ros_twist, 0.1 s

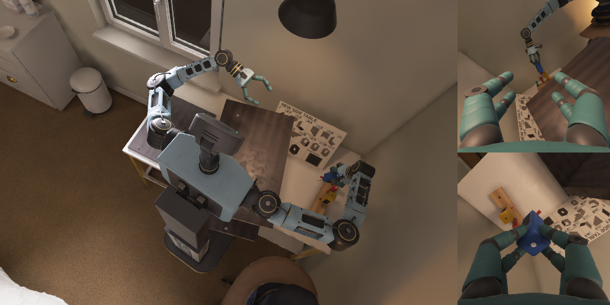R 473 -448 1165, 17 17 -97, 45 86 23, 15, tips 19 -16 129, 19 15 130, -19 18 130, -19 -19 130. L 466 18 1418, -4 -95 -32, -84 20 -50, 62, tips 18 39 131, 19 -39 131, -19 -38 131, -19 39 131. Base. Camera -256 -200 2448, 37 16 -91, 56 -82 8

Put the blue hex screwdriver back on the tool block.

right_twist: {linear: {x: -0.111, y: -0.119, z: -0.159}, angular: {x: -0.33, y: 0.23, z: -0.53}}
right_gripper: {position: 0.000}
right_thumb: {thumb_x: 0.000, thumb_y: 0.000, thumb_z: 0.000}
right_index: {index_x: 0.000, index_y: 0.000, index_z: 0.000}
right_middle: {middle_x: 0.000, middle_y: 0.000, middle_z: 0.000}
right_ring: {ring_x: 0.000, ring_y: 0.000, ring_z: 0.000}
left_twist: {linear: {x: 0.000, y: 0.000, z: 0.000}, angular: {x: 0.00, y: 0.00, z: 0.00}}
left_gripper: {position: 0.062}
left_thumb: {thumb_x: 0.000, thumb_y: 0.000, thumb_z: 0.000}
left_index: {index_x: 0.000, index_y: 0.000, index_z: 0.000}
left_middle: {middle_x: 0.000, middle_y: 0.000, middle_z: 0.000}
left_ring: {ring_x: 0.000, ring_y: 0.000, ring_z: 0.000}
cmd_vel: {linear: {x: 0.000, y: 0.000}, angular: {z: 0.00}}
